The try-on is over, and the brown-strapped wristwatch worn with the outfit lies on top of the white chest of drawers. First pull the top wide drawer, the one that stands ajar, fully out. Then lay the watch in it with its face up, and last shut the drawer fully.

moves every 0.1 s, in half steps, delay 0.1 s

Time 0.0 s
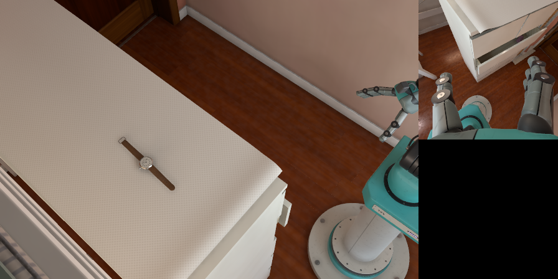C562 R589765402422562487472485595106t500436622i519562623m500562623r481562623

hold
R494504499500504497500t500503500i500496500m500496500r500496500
R483510498502510493500t500507500i500493500m500493500r500493500
R470516497506518488500t500510500i500490500m500490500r500490500
R459524498510526483500t500511499i500490499m500490499r500490499
R447532499510530480500t500509499i500490499m500490499r500490499
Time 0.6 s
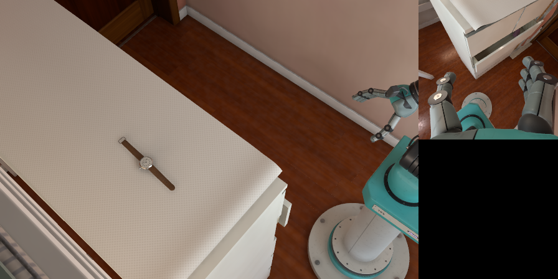C562 R583768402427569499483483597092t500446622i519552624m500552624r481552624

R439536505507530480500t500508500i500489500m500489500r500489500
R434540512504530479500t500506500i500489500m500489500r500489500
R430546517503532480500t500506500i500489500m500489500r500489500
R426552521502530479500t500507500i500488500m500488500r500488500
R420556530500530480500t500508499i500489500m500489500r500489500
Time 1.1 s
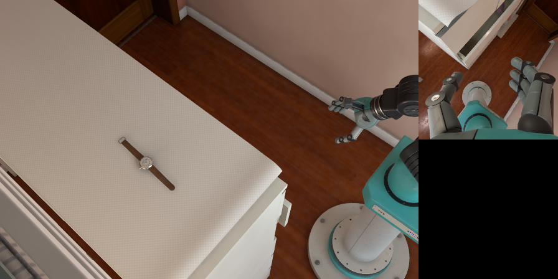C562 R566780406446581521508480598067t500455622i519536623m500536623r481536623

R418560534496530481500t500509499i500495500m500495500r500495500
R419564538494528482500t500510500i500495500m500495500r500495500
R418566541494526485500t500510500
R419566542493524488500t500502500i500499500m500499500r500499500
R421568544490522490500t500508499i500494499m500494499r500494499
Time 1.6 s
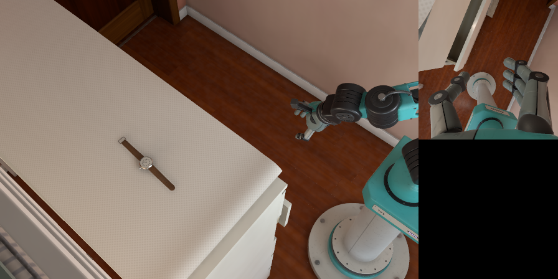C562 R544797416466590527529483594048t500466622i519529623m500529623r481529623

R422570546490520493500t500501500i500499500m500499500r500499500
R425570546490518493500t500505500
R427570547489516496500t500508499i500497500m500497500r500497500
R427570547487516500500t500503500i500501500m500501500r500501500
R426570545486514501500t500501500
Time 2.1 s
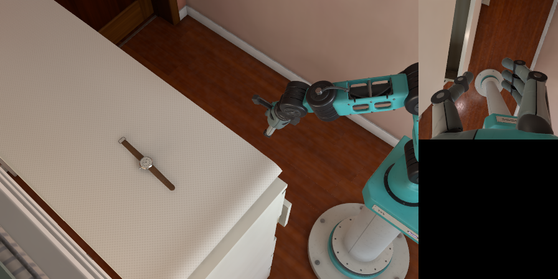C562 R524816429476595522544491589039t500472621i519526623m500526623r481526623

R426572545486512501500
R426572545487512502500
R426572545486512505500
R427572542485510506500
R425572541484508509500
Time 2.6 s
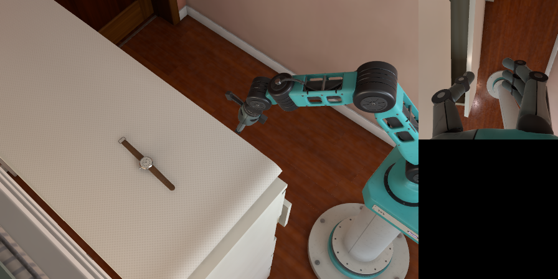C562 R503835441476596511554504584041t500472621i519527623m500527623r481527623

R426574538484508512500
R426574538485506514500
R425572536484506515500
R428566531484504515500
R436560525484504515500
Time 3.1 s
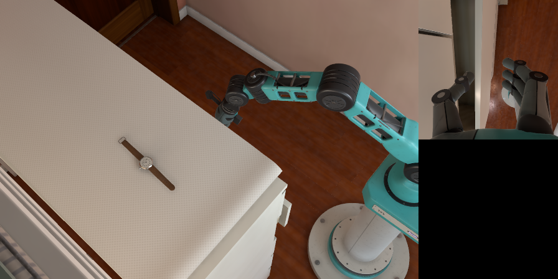C562 R483855450466594499557522579042t500471621i519527623m500527623r481527623

R450546517488502514500
R467532509493500510500
R482516506495500506500
hold
hold
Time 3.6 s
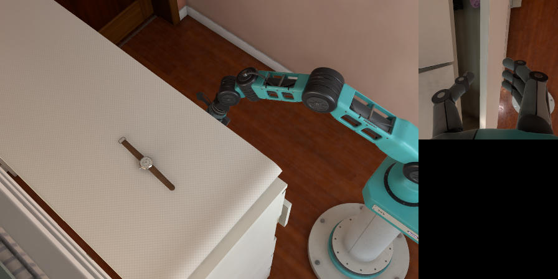C562 R475862453459591492556532576042t500471621i519527623m500527623r481527623

hold
R499502498
R492512496
R484524492
R477532490500502500500
R477534490
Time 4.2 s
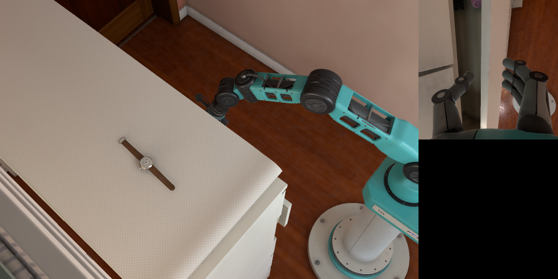C562 R472865452459591492556532576042t500471621i519527623m500527623r481527623

R481536492
R485532496
R490530500
R496530501
R497526500
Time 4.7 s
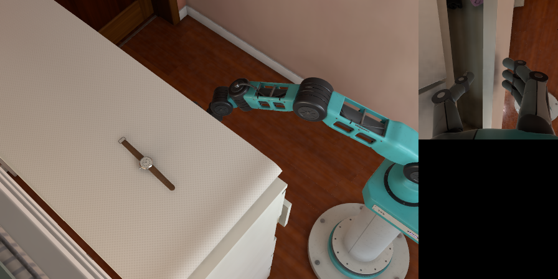C562 R468874451459591493557532576042t500471621i519527623m500527623r481527623

R498522501
R498512501
hold
hold
hold
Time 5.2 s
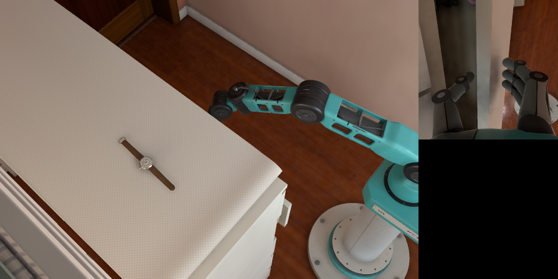C562 R468878451459591493557532576041t500471621i519527623m500527623r481527623

Rt500503500i500497500m500497500r500497500
Rt500507500i500493500m500493500r500493500
Rt500510500i500490500m500490500r500490500
Rt500512500i500489500m500489500r500489500
Rt500512500i500489500m500489500r500489500
Rt500502500i500500499m500500499r500500499
Rt500502498i500500499m500500499r500500499
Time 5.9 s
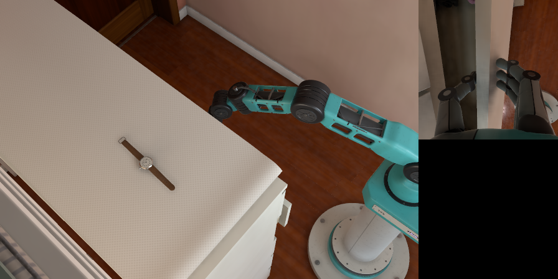C562 R468878451459591493557532576020t500483622i519517623m500517623r481517623

Rt500504497i500499498m500499498r500498498
R506500508r500497499
R520500523t500506498i500494499m500494499r500494499
R538500544
R555500564i500497500m500497500r500497500
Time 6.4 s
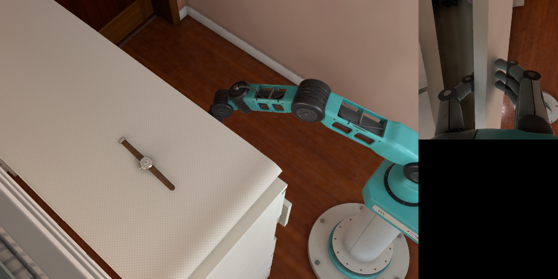C562 R470878453458591492556532576019t500481621i519515622m500515622r481514622

R563500571
R541500549
Rm500499500
Ri500496499m500496499r500496499
R500500500
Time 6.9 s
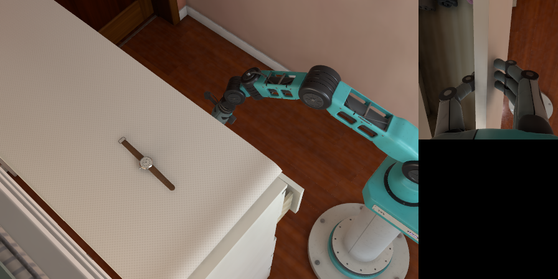C562 R480878464459591493557532576017t500483621i519514622m500514622r481514622

R502500503
R505500506
R507500510
R508500511
R499500498t500509497i500498499m500498499r500498499
hold
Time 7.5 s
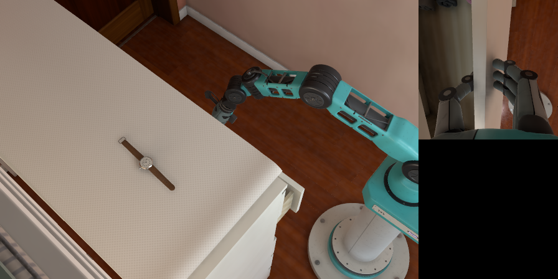C562 R481878465459591493557532576017t500482621i519513622m500513622r481513622

Rr500497499
Rt500507498i500496499m500496499r500496499
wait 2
R512500513
R528500531
R547502557t500509497i500498500m500498500
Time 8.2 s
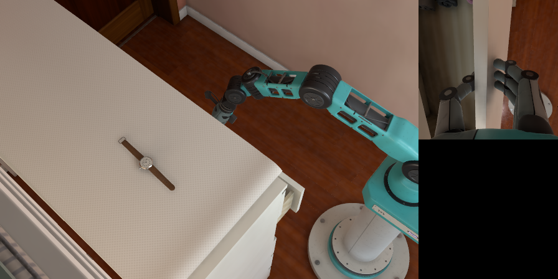C562 R481878466458591493556532576018t500481622i519513622m500513622r481513622

R559500569r500499499
R565500574500500500500
R564502572
R563502575r500499500
R562502573
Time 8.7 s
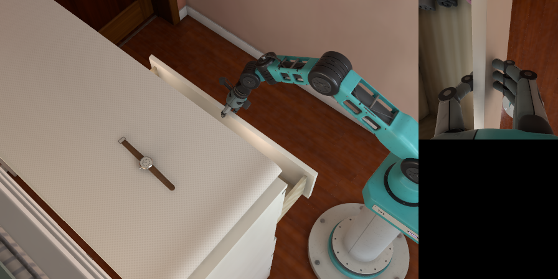C562 R496878482458591493556532576017t500481622i519513622m500513622r481512621

R557502567
R550502557
R537502543
R524502529r500499500
R516502521
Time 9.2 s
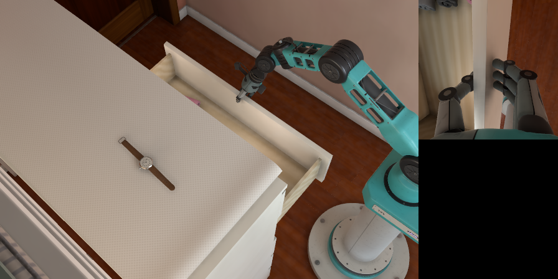C562 R509878496458591493556532576017t500481622i519513622m500513622r481513622

R514502519
R513502518
R512502516
R508502511
hold
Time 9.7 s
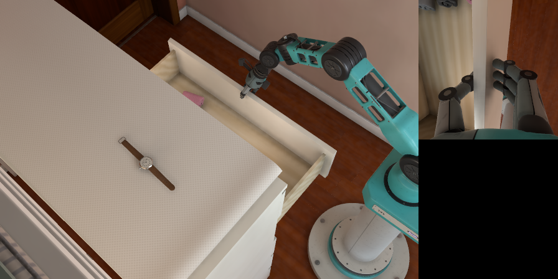C562 R512878499458591493556532576017t500481622i519513622m500513622r481513622

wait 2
Rt500507498i500502501m500501500r500502501
Rt500494503i500517505m500513504r500519505
Rt500474505i500549501m500529505r500543502
Rt500462502i500558493m500543501r500562491
Rt500461498i500549487m500535498r500550487
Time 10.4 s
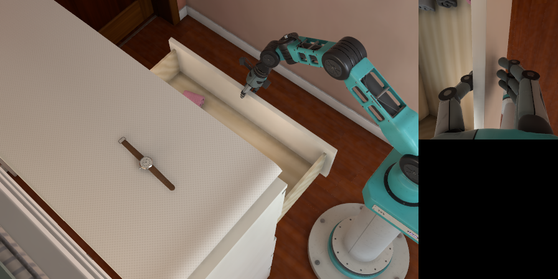C562 R512878500458591493556532576046t500470626i519541628m500531627r481539627

Rt500473495i500527487m500524496r500528488
Ri500513492m500512497r500512491
Rt500492497i500509493r500507495
Ri500509493
R499488498t500501499i500506495m500497500r500509493
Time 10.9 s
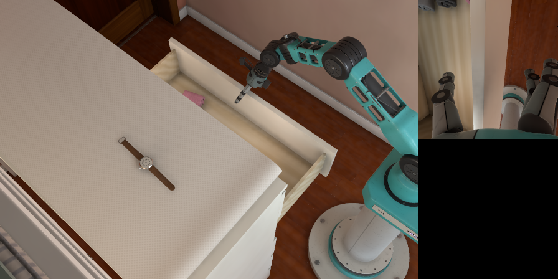C562 R512878500458591493556532576106t500437622i519581613m500562624r481579615

R498468497t500506500m500493500
R496446491t500510499m500491499
R494428485t500510499m500490499
R495416474504498502500t500509499m500490499
R500412463509494506500t500508500m500490500
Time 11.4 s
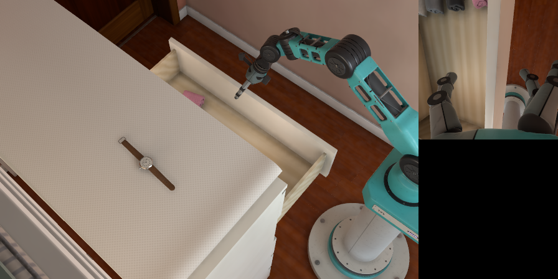C562 R511865498458590493556532576089t500447622i519586609m500551623r481585610

R505412449512490509500t500506500m500489500
R505414436514488512500t500506500m500489500
R507418430515486514500t500507500m500495500
R509420428517486512500t500508499m500495500
R509420428516488511500t500508499m500496500
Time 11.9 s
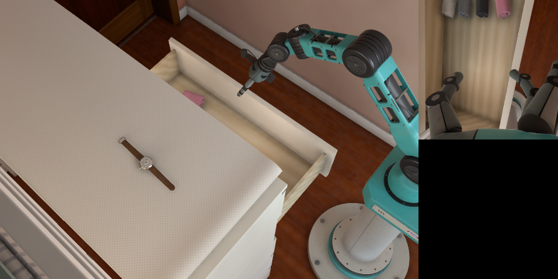C562 R512842482449586500545527585068t500456622i519586609m500538623r481585610

R509420428516488511500t500506500m500499500
R509420428517486512500t500500501i500499501m500493499r500501499
R508420427515486514500t500497500i500501500m500499500
R509420428514488512500t500501500m500499500
R509420428516488511500t500503499
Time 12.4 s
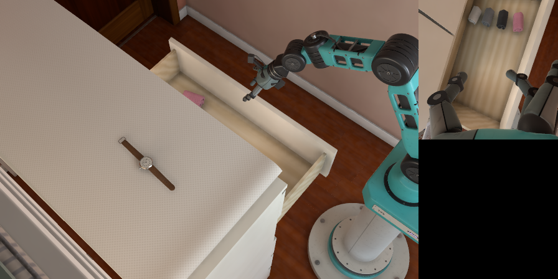C562 R515821462439579506532517593059t500459622i519587608m500533623r481585610

R506420428517488512500
R506420428517486512500t500503500
R501424424515486514500t500501500i500501499m500499500
R490430420516486515500t500504500i500500499m500493499r500501499
R477440415514488512500t500502500i500502498m500501500r500502498
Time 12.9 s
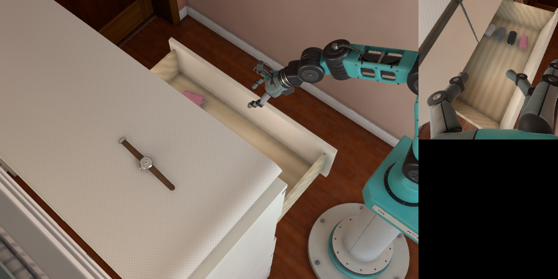C562 R516799442429570510519506598056t500463622i519585610m500533623r481584610

R463452413508488507500
R450466415501490504500i500502498
R438480417498492504500i500503497
R431490417497494502500
R426496421497494502500
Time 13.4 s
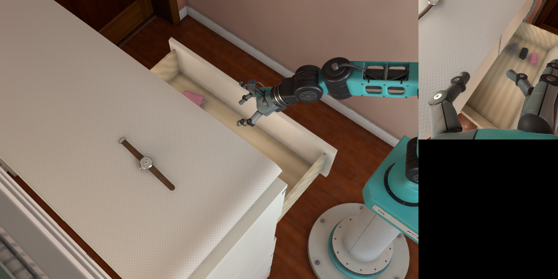C562 R503789419424565506509502600055t500464622i519584611m500534623r481584610

R424500422497492502500
R425500423497492502500
R425500423497494502500
R425500423497494502500
R424502422497492502500
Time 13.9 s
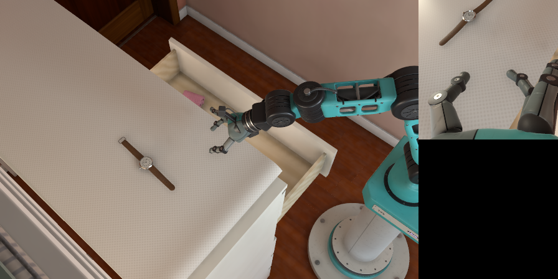C562 R482789398424564499503505600055t500464622i519584611m500534623r481584610

R425500423495492504500
R425500423495494504500
R425500423497494502500
R424502422497492502500
R425504423497492502500
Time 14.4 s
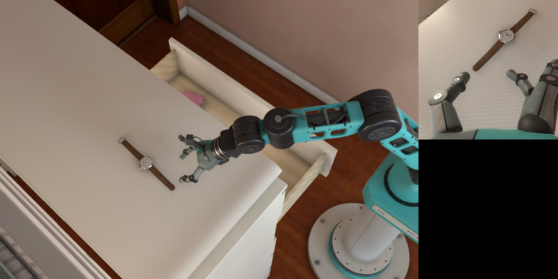C562 R462789377423563492497508600055t500464622i519584611m500534623r481584610

R432508429497494502500
R442514439497496502500
R455516453497496502500
R469514468
R482508483500498503500
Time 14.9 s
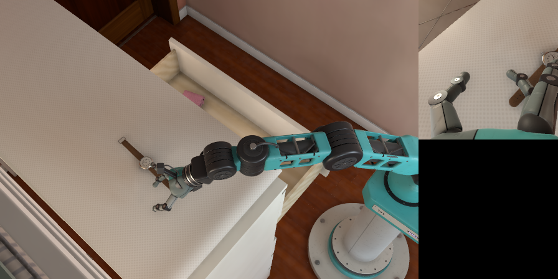C562 R447792362423562487492510599055t500464622i519584611m500534623r481584610

hold
hold
R500498500
hold
R498502501
R500506503
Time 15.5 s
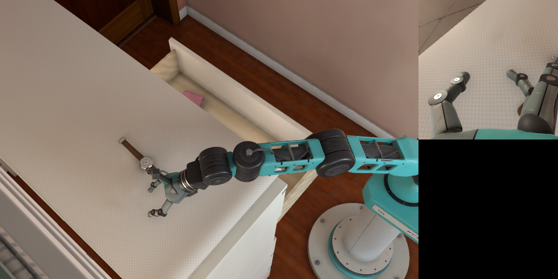C562 R444793360422561486491511599055t500464622i519584611m500534623r481584610

R498508504
R500508503
R500510503
R500508503
R498512501
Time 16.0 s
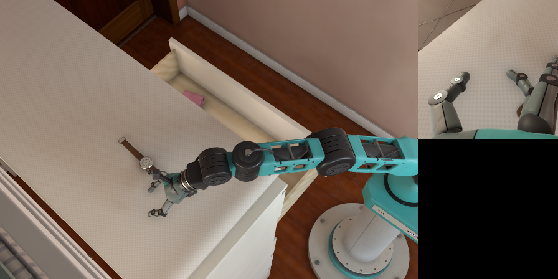C562 R444795361422561486491511599055t500464622i519584611m500534623r481584610

R500512500
R500510500
R500500500
hold
hold
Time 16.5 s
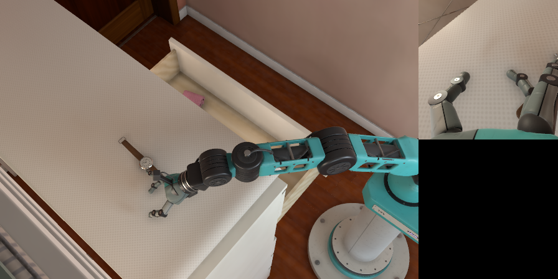C562 R444796361422561487491510599055t500464622i519584611m500534623r481584610

Rr500503497
hold
hold
R504504499r500503496
R511506502499500498500
R531504505r500503496
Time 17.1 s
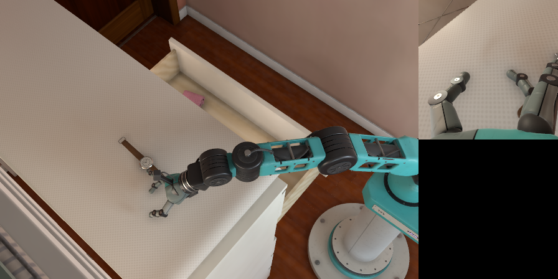C562 R445797361422562486491510599055t500464622i519584611m500534623r481585609

R548504507r500503496
R559502509499502498500r500503496
R559504509498502497500r500503496
R559502509r500500498
R559502509498502497500r500500498
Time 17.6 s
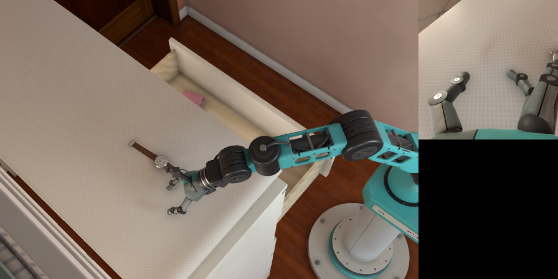C562 R460797363423562487491510599055t500464622i519584610m500534623r481586609

R559502509r500500498
R559504509r500500498
R557504510498502497500r500501497
R554504509r500501497
R545504507498502497500r500502496
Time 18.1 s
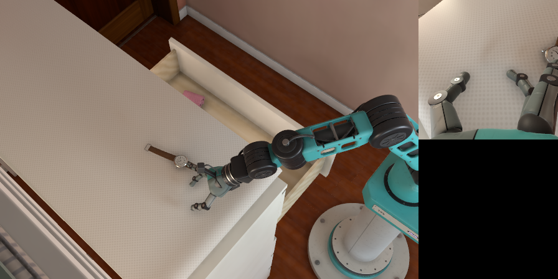C562 R474797365424563487492510599055t500464622i519584610m500534623r481584610

R532504503r500503495
R516504501r500504494
Rr500505493
Rr500505492
Rr500506492
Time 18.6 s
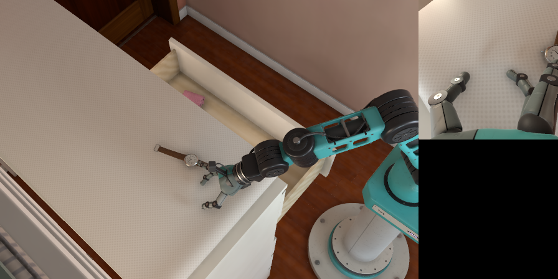C562 R480797366424564488493511599055t500464622i519584610m500534623r481587607

R498502501r500506491
Rr500506491
Rr500506491
Rr500505492
Rr500504493
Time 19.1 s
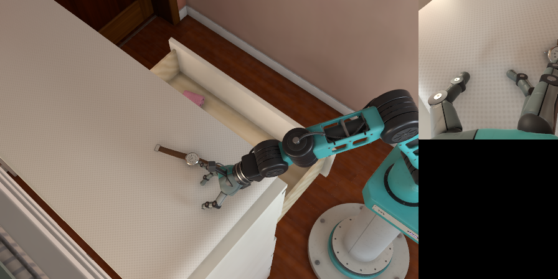C562 R480797366424564487493511599055t500464622i519585610m500534623r481592602

R500500500500500500500r500503494
Rr500502495
R498492501r500501496
R498476504r500501496
R492468513501500494500r500496503
R481480532505498484500r500495506
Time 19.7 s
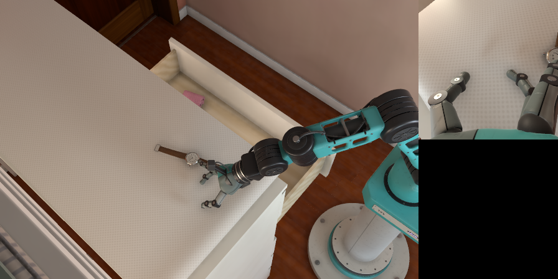C562 R479794366425565487493511599055t500464622i519585610m500534623r481592602

R470496550510498473500r500495505
R464504562512498469500r500498502
R464508562510498470500r500499501
R469508555510500473500
R477506542509500478500
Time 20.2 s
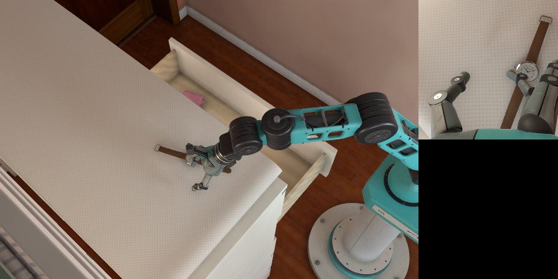C562 R471794381443582493493504600055t500464622i519585610m500534623r481587608

R483506530506498485500
R489504518503498490500
hold
hold
hold
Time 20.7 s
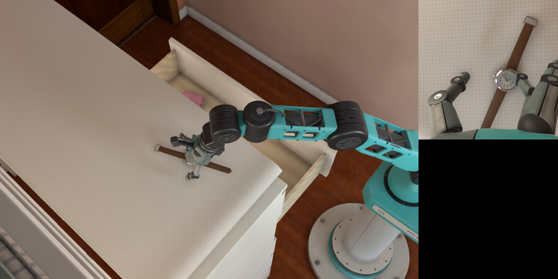C562 R468795387452588496493501600055t500464622i519585610m500534623r481586608

hold
R503500518502504499500
R507500532500506497500
R507506537499506496500
R507512530499504496500
